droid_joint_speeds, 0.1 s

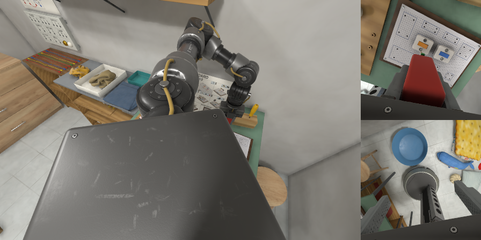R joints 167 61 -135 140 -84 40 -162, 309 -400 545, 0 0 -100, -64 -77 0, 110. L joints 90 71 -113 114 -69 -9 16, 383 472 234, 0 0 -100, 91 -43 0, 42. Torso joints 933. Base. Head 80 52. Camera 63 74 821, 11 60 -79, 98 -17 0

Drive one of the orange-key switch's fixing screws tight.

[0.02, 0.01, 0.00, 0.02, 0.00, 0.01, 0.01, 0.00, -0.10, -0.01, -0.02, -0.03, 0.10, -0.06, -0.03, 0.71, 0.001, 0.000, 0.000, 0.00, 0.00, 0.00]
